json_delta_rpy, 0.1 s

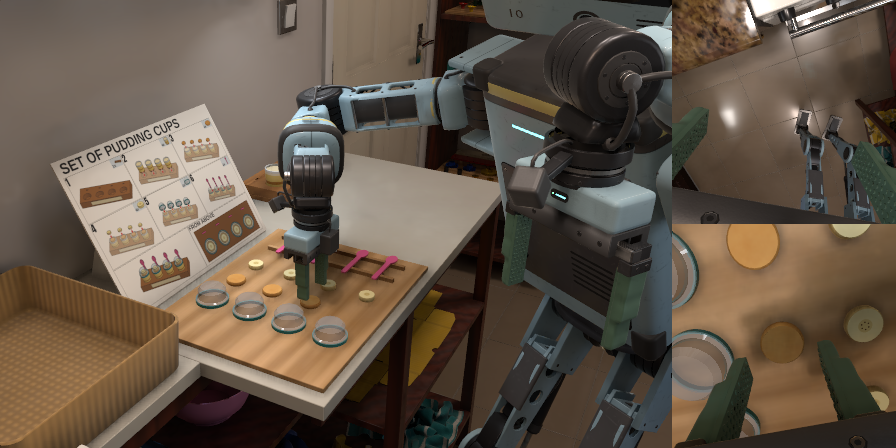R 428 -238 911, -1 0 -100, -86 -51 1, 51. L 507 362 1225, 0 0 -100, 0 -100 0, 110. Base. Camera 970 736 1560, -47 -77 -43, -86 51 2

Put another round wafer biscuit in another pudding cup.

{"right": {"position": {"x": 0.2, "y": 0.1, "z": -6.6}}}
